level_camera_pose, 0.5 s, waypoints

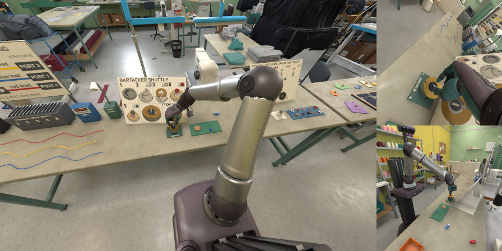R -94 591 492, -3 100 3, -99 -2 -16, 6, tips 15 32 124, 15 62 126, 6 44 72, -10 41 63, -21 39 59. Camera 676, 0 78 63, 100 0 0
R477648373497600503401498484006t500500500i500500500m500500500r500500500l500500500

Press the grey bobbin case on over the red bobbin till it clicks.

R480628366500600500401500484005i501500500m500500501r500500502l500500501
